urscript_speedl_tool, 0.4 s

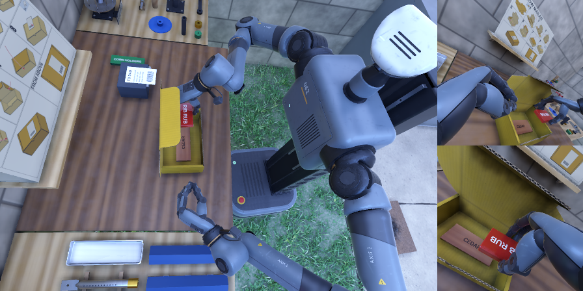R -4 759 440, 5 99 -10, -100 4 -9, 51, tips 16 11 124, 26 78 125, 6 78 125, -15 79 121. L 33 705 153, -3 23 97, 100 5 2, 0, tips 16 -41 123, 24 -52 124, 6 -50 125, -13 -52 121. Base. Camera 1636, 15 91 38, 99 -16 0

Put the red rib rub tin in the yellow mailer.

speedl(in_tool([0.146, 0.015, 0.109, -0.16, 0.00, -0.01]), a=5) # right
rq_move(160) # right
set_thumb([0.000, 0.000, 0.000]) # right
set_index([0.000, 0.000, 0.000]) # right
set_middle([0.000, 0.000, 0.000]) # right
set_ring([0.000, 0.000, 0.000]) # right
speedl(in_tool([0.000, 0.000, 0.000, 0.00, 0.00, 0.00]), a=5) # left
rq_move(255) # left
set_thumb([0.000, 0.000, 0.000]) # left
set_index([0.000, 0.000, 0.000]) # left
set_middle([0.000, 0.000, 0.000]) # left
set_ring([0.000, 0.000, 0.000]) # left
set_base([0.000, 0.000, 0.000])
